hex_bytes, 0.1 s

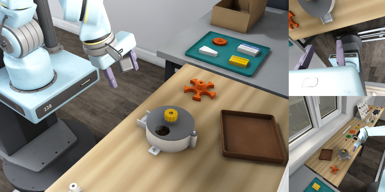R -70 364 495, 22 97 2, -65 17 -74, 61. Camera 518, 0 64 77, 100 0 0

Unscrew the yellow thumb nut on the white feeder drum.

8D07608877A27B698453B
